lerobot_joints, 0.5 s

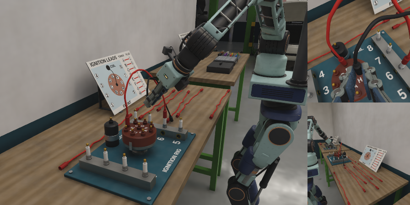R joints -79 49 -12 75 -37 60 107, 396 524 1031, 63 -18 -75, -27 -96 0, 15. Torso joints 417. Base. Camera 53 1239 1328, 39 -85 -36, -91 -42 0
{"j1.pos": -79.1, "j2.pos": 49.0, "j3.pos": -12.3, "j4.pos": 74.7, "j5.pos": -37.3, "j6.pos": 60.4, "j7.pos": 106.7, "grip.pos": 11, "t1.pos": 417.1, "forward.pos": 0.0, "left.pos": 0.0, "turn_left.pos": 0.0}

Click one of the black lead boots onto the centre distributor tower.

{"j1.pos": -80.0, "j2.pos": 55.4, "j3.pos": -14.2, "j4.pos": 73.6, "j5.pos": -42.8, "j6.pos": 51.9, "j7.pos": 107.8, "grip.pos": 0, "t1.pos": 417.2, "forward.pos": -0.1, "left.pos": 0.0, "turn_left.pos": 0.0}
